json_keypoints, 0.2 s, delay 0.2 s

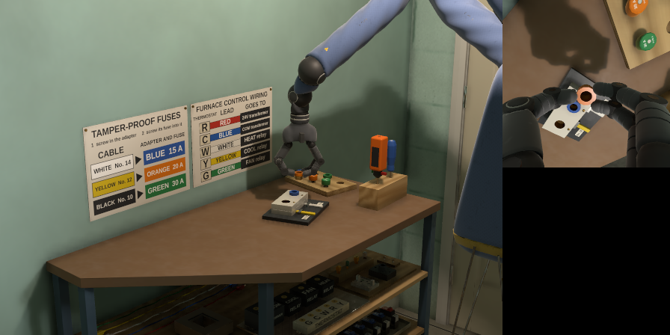R 782 29 92, 1 0 -100, -64 -77 0, 21, tips 0 -25 158, 15 19 160, -15 19 160. Camera -669 1781 808, 66 -69 -29, -73 -69 -1
{"arm": {"points": [781.2, 29.2, 212.0, 795.2, 44.7, 92.1, 768.6, 12.9, 92.0], "thumb": [0.0, -25.1, 158.5], "index": [15.2, 19.1, 160.1], "middle": [-15.2, 18.6, 159.7]}}

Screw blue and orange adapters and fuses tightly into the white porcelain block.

{"arm": {"points": [752.2, 85.6, 214.9, 750.3, 98.7, 94.9, 755.0, 72.6, 94.9], "thumb": [0.0, -20.4, 156.4], "index": [15.2, 14.5, 158.7], "middle": [-15.2, 15.0, 158.4]}}
